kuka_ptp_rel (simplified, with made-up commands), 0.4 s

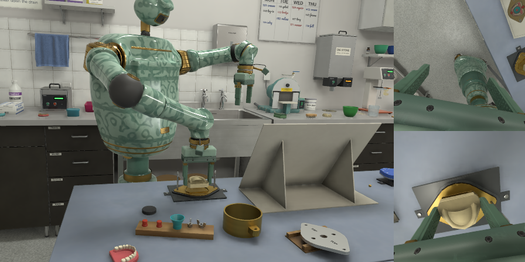R joints 78 34 -106 105 -134 83 -82, 392 -140 50, 0 0 -100, -71 -71 0, 75. L joints 114 56 -103 121 135 -106 97, 384 239 296, 0 0 -100, 0 -100 0, 110. Torso joints 427. Base. Camera 910 -1039 443, -50 84 -20, 86 51 4

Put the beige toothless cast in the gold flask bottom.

R: PTP_REL {A1 -2.04, A2 -1.18, A3 -0.51, A4 -1.90, A5 -1.14, A6 -1.60, A7 0.78}
R: GRIP(66.9)
